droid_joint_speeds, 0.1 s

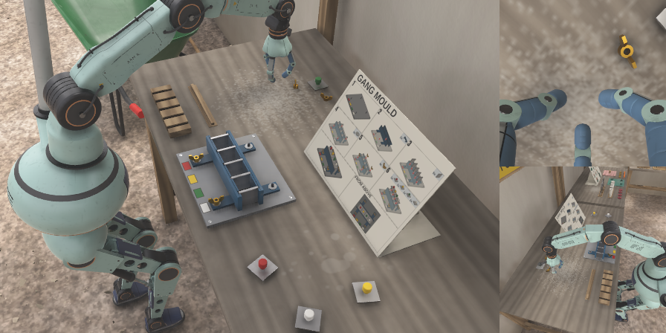R joints -12 50 53 -2 69 91, 631 137 71, 0 -1 -100, 20 -98 1, 38, tips 0 -27 147, 23 13 146, -23 13 146. Torso joints 256. Base. Camera -18 -1178 1076, 27 66 -70, 92 -39 0

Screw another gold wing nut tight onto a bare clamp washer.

[-0.01, 0.01, -0.02, -0.01, 0.01, 0.01, 0.73, 0.000, 0.000, 0.000, 0.000, 0.000, 0.000, 0.000, 0.000, 0.000, -0.001, 0.213, -0.001, -0.01]
